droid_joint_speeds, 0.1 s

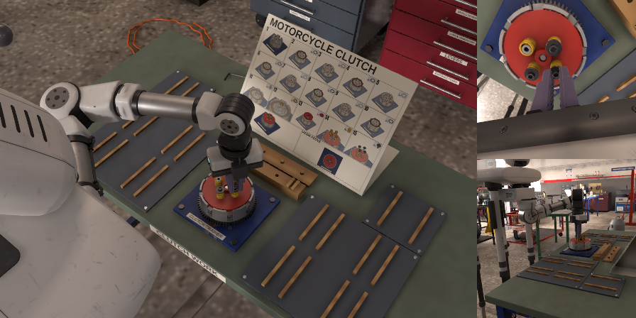R joints -61 99 73 128 73 97 57, 597 -26 98, 0 0 -100, 81 -59 0, 10. Torso joints 573. Base. Camera 34 -474 1026, 51 40 -76, 62 -79 0

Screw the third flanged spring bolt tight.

[0.02, 0.00, -0.03, -0.01, -0.01, 0.03, 2.08, 1.00, -0.005, 0.000, 0.000, 0.00]
